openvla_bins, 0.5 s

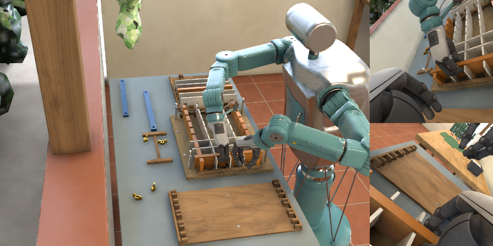R 138 126 1717, 3 83 56, 12 55 -83, 8, tips 15 34 124, 24 57 126, 7 58 125. L 200 133 1521, -2 82 57, 76 38 -52, 16, tips 15 -31 124, 23 -62 126, 6 -62 126. Base. Camera 1933, 2 -83 -56

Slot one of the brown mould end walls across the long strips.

128 128 128 128 128 128 40 125 106 136 131 143 133 130 140 133 128 128 128 128 128 128 42 128 128 128 128 128 128 128 128 128 128 128 128
